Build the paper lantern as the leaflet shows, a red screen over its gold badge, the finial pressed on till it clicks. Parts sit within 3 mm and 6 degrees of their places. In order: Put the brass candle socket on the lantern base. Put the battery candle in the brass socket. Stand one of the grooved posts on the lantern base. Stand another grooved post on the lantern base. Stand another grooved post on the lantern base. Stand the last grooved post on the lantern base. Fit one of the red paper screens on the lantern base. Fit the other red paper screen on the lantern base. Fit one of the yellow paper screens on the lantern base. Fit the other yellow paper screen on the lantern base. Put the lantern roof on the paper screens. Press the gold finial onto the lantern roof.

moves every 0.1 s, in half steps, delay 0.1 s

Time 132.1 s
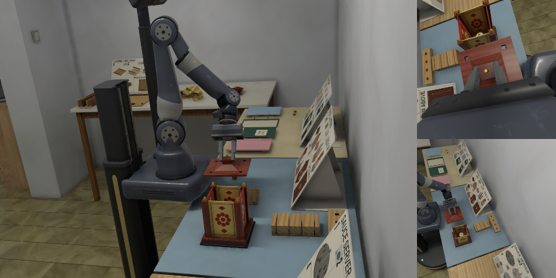C520 R501646595487578439402500521032e455532629

R442478423500506500500
R441492422500506500500
R448502431502504499500
R458506446502504499500
R471506462
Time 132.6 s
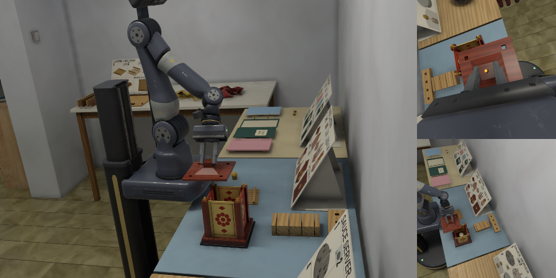C520 R484640574485580442403501526032e440533635

R483504475
R493502490
hold
R502500499
hold
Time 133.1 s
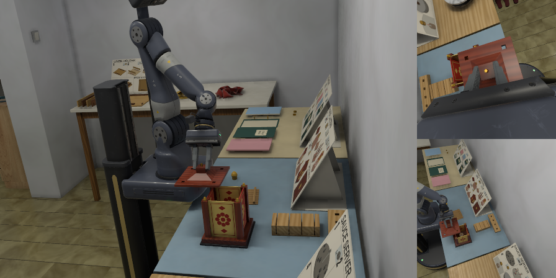C520 R479641569484580442404501527032e441533637

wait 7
R500500500
hold
hold
hold
hold
hold
R516500484
R533500470501500502500
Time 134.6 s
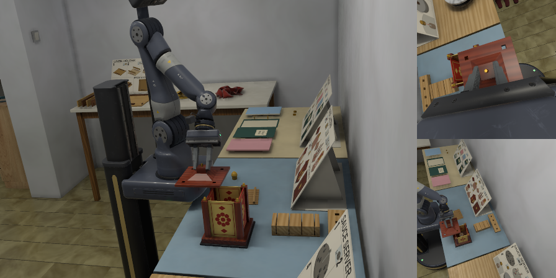C520 R479641568484580442404501527032e441533637

R545500457
R551502450
R552506449
R549510454502498499500
R533516470
